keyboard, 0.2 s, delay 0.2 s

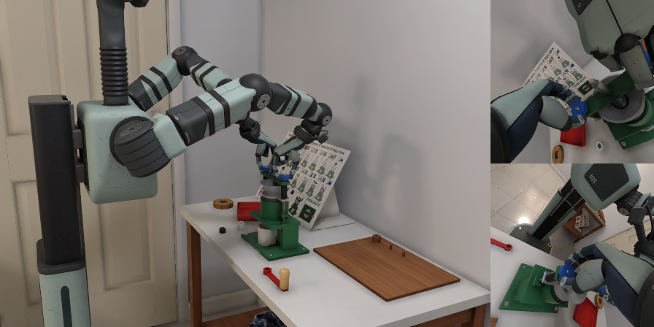R 115 367 1342, -1 100 -1, -100 -1 -2, 22, tips 13 22 104, 20 56 105, 5 57 105, -8 34 49. L 67 366 1450, 1 100 0, -82 0 -57, 23, tips 11 -20 104, 20 -56 105, 5 -56 105, -8 -34 49. Base. Camera 609, 0 24 97, 100 0 0

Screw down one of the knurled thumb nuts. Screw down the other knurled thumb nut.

R> e11 x15 L> f1 e10 x15 ring 0 -1 -1
